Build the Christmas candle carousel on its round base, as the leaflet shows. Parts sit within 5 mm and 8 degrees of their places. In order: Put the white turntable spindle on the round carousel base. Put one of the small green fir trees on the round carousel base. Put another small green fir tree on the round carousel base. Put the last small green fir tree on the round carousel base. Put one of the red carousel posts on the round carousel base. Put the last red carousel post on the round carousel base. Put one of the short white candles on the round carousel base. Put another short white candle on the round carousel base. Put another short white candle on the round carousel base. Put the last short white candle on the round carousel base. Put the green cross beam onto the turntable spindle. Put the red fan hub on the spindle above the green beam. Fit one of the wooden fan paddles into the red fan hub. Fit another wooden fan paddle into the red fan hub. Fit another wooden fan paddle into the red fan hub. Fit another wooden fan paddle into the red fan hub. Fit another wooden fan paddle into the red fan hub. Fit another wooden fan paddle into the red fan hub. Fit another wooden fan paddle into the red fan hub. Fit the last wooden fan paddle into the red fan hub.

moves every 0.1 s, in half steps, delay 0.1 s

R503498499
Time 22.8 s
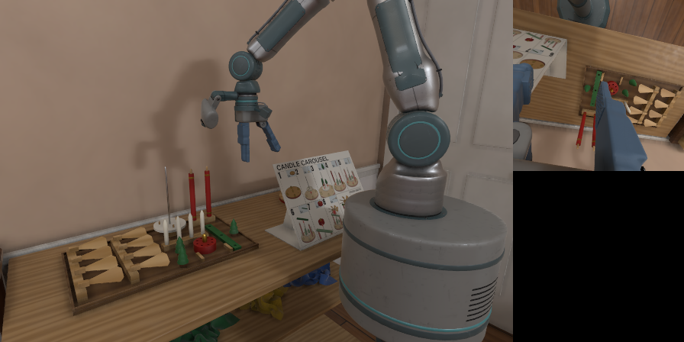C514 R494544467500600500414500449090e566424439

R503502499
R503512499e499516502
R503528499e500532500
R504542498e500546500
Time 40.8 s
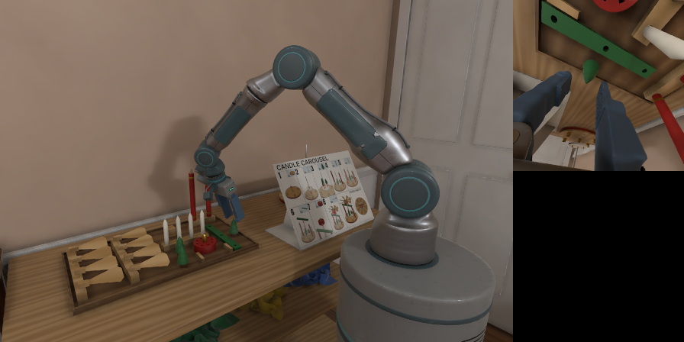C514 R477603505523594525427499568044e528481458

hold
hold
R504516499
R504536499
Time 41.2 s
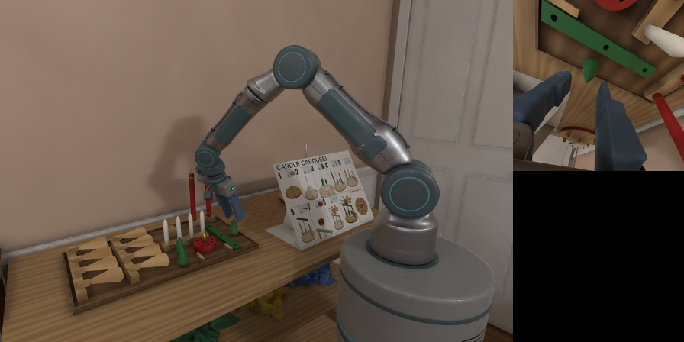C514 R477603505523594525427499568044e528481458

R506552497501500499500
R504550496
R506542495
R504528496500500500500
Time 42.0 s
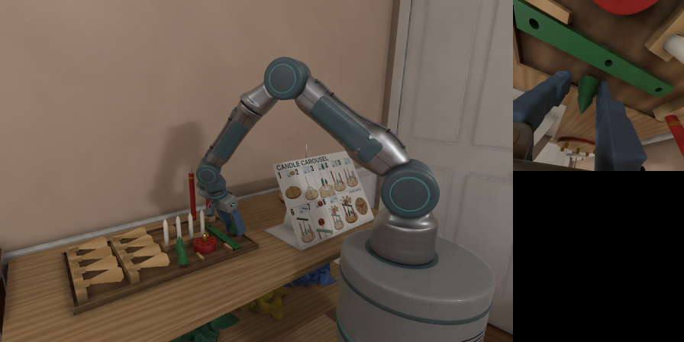C514 R478616504524594526427500568044e523487460

hold
R501498499500500500460
R503498500500500500460
R503498500500500500460
R503496500
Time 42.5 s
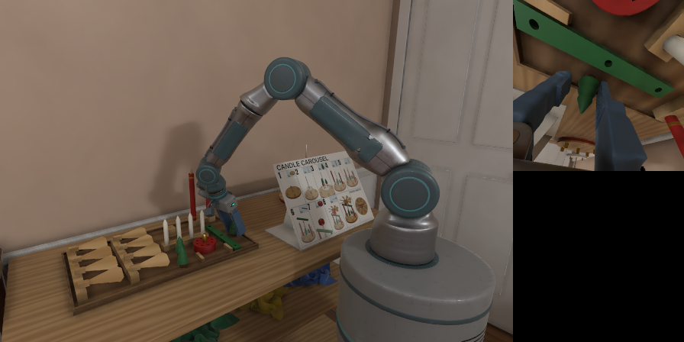C514 R478616504524594526427500568031e523488460

R501496499500500500469
hold
R503482500
R506456503500496500500
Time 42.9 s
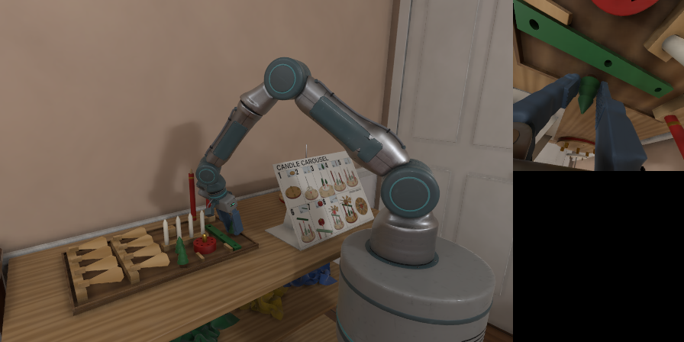C514 R478615504524594526427500568031e523487460

R515428510500488500500
R530414524501476499500
R544410541503468497500
R553412555505468496500
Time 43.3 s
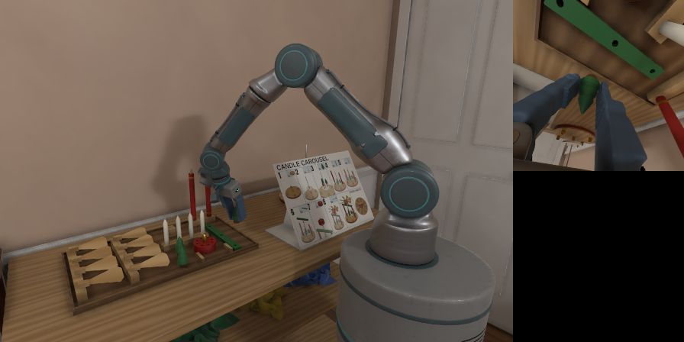C514 R482600509520593530418500557031e533477458

R559422568505474497500
R566434577503484498500
R568452586502496499500
R570470592502506499500
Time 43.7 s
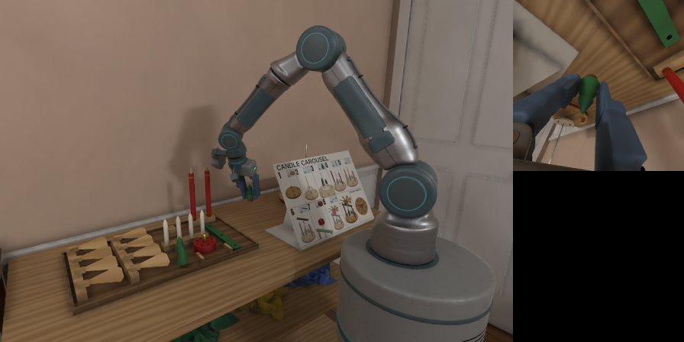C514 R495587524517592534411500546031e546469460

R570486595502516499500
R570498596500522500500
R569506596500526500500
R569510598500530500500
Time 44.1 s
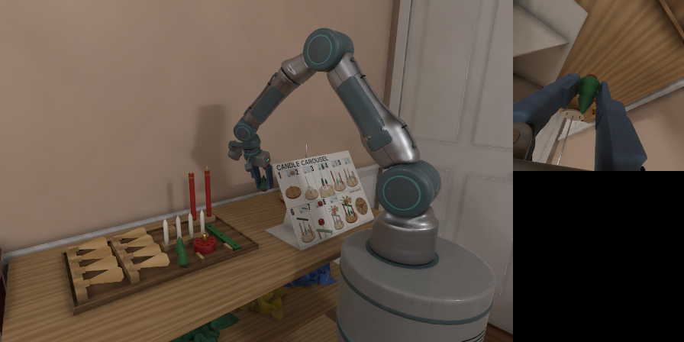C514 R509586543522593530418500558031e550471470

R569510599500530500500
R568512597501530502500
R570512596501530502500
R567510596501530501500
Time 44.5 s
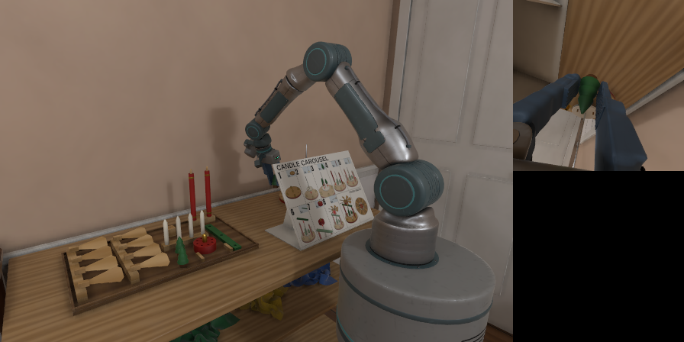C514 R522589563527593525433500574031e553477483

R567510598500530500500
R566512596500528500500
R568512596500528500500
R568510595502530501500
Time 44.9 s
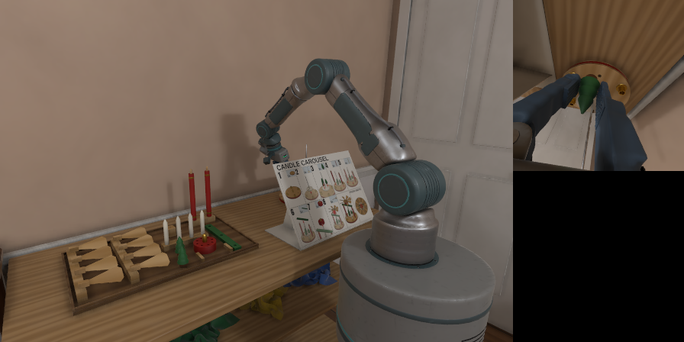C514 R536592582531594517449501586031e556488497

R566510595502530501500
R563510593502528501500
R554516578502522501500
R540522555502516501500
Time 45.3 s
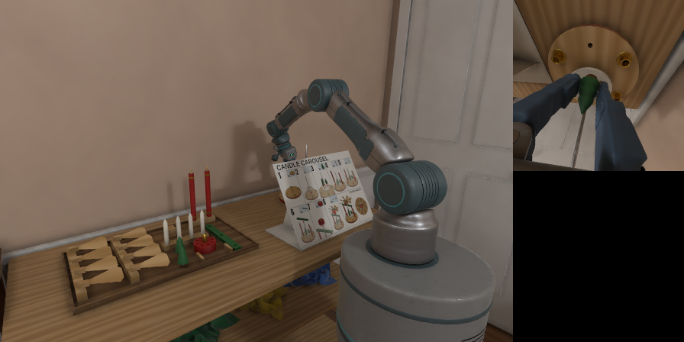C514 R548594601533594511467501594031e561502511

R521522529503510499500
R508510509
hold
hold
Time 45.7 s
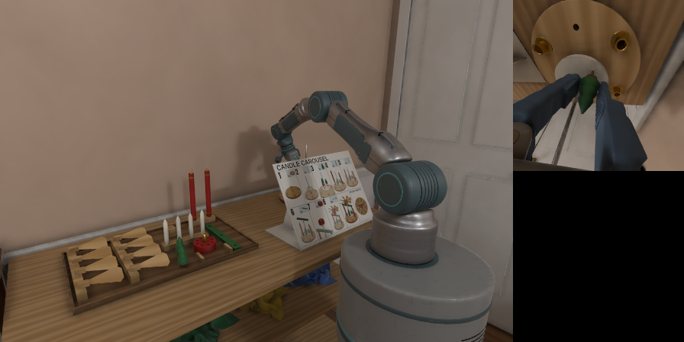C514 R551598605534594510471500596031e561507514

hold
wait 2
R497498495
hold
hold
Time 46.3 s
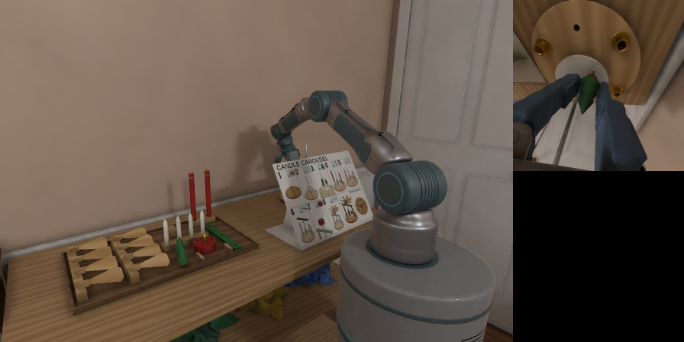C514 R551598605534594510471500596031e561507514

hold
R499502497496500499500
R499508497494500498500
R501512498
R501508498
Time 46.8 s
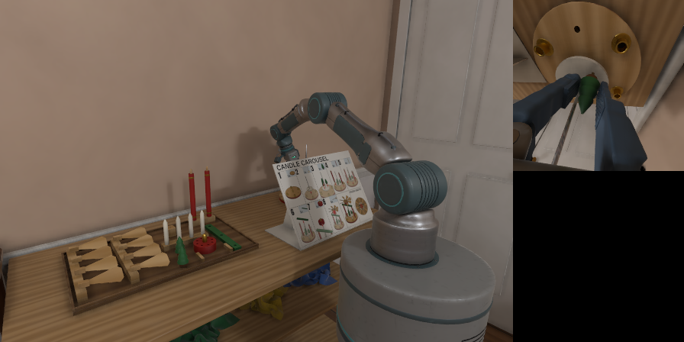C514 R550599605534594507471503596031e561510515

R501506498
R499508496
R499512496
R499514496
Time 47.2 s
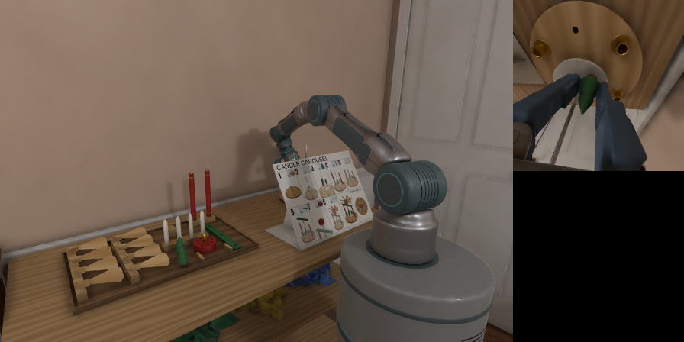C514 R551601605534594508471503596031e560511515

hold
hold
R501496498
hold
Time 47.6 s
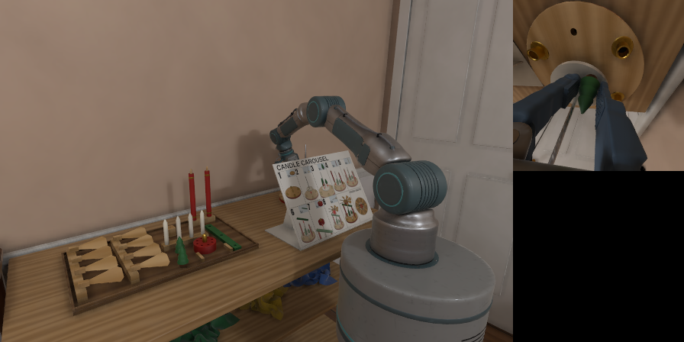C514 R551603605534594508471503596031e560512516

hold
R501496496501500498513
hold
hold
R499498497
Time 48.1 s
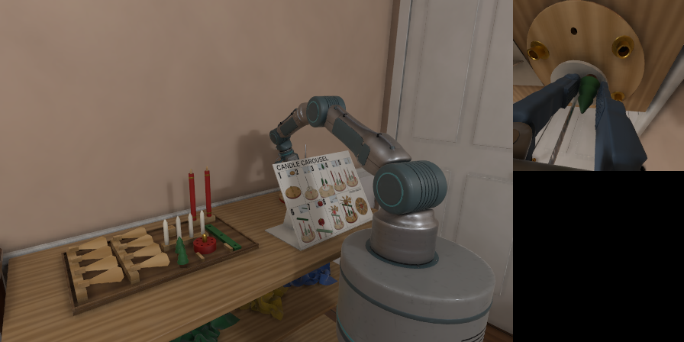C514 R551603605535593508471503596044e560512516

hold
hold
R499484497
R494460500
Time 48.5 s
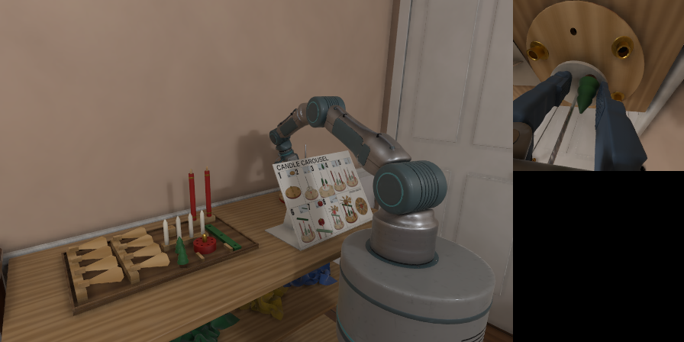C514 R551603605535593508471503596044e560512516

R489432500
R484408497
R474408476500498500500
R457426447500492500500
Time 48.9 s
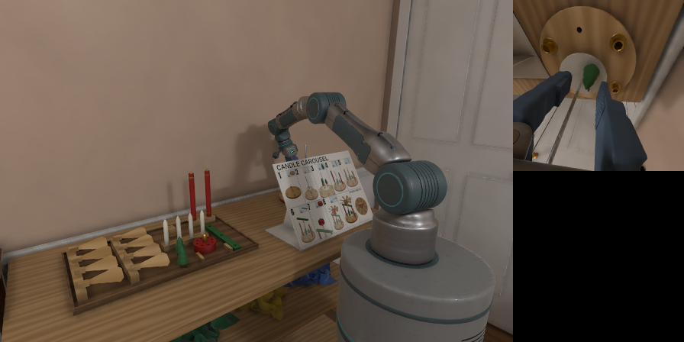C514 R547587604535593508471503596044e560506512

R442456418500488500500
R432474402500486500500
R431486397500486500500
R431492397499486502500
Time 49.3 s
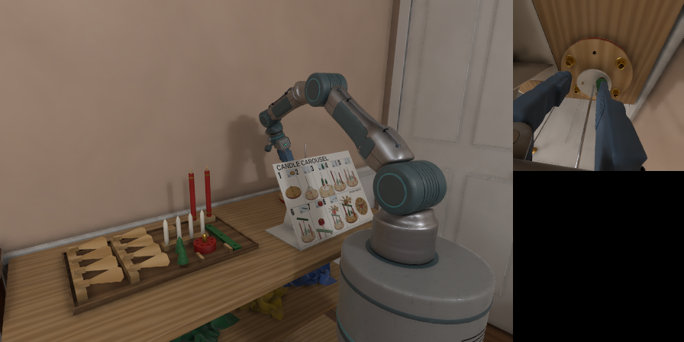C514 R535581586534593512462502592044e555491499

R430492398499486502500
R430490397499486502500
R431490397500484500500
R433490398500484500500
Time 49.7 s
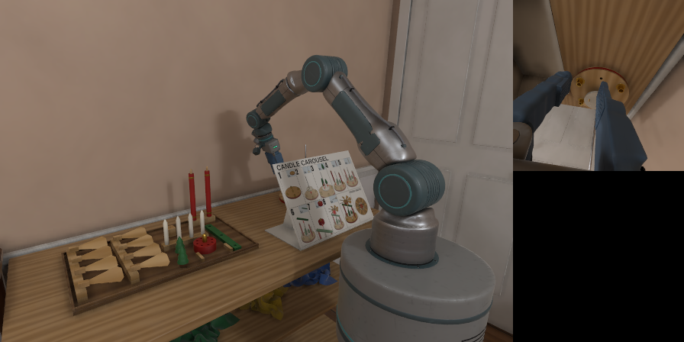C514 R520580566532593516452502588044e551481486

R433492397499486502500
R432492397497486501500
R432492399497486501500
R431490399499486502500
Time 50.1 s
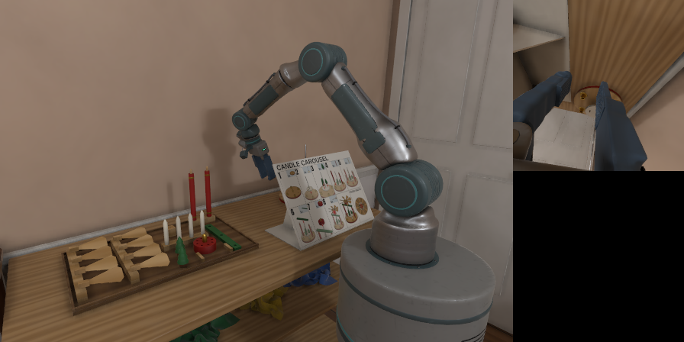C514 R506579546531593519443502582044e547475474

R431492398499486502500
R432490398499484502500
R433492398499484502500
R434490399499486502500
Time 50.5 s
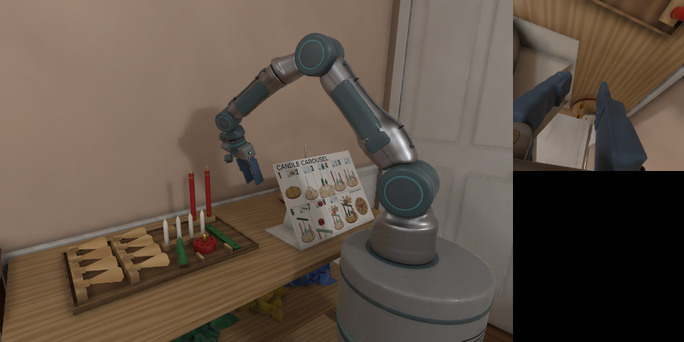C514 R492577526528593522435501576044e543472464

R434492397499486501500
R433492399499486501500
R433492400499486501500
R432492398499486501500
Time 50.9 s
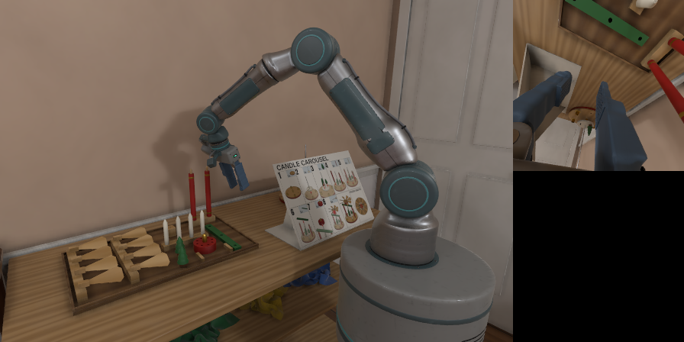C514 R478576505525593525428501569044e538472454

R433492398499484501500
R433492399500484503500
R433490400500484503500
R432492398498486501500
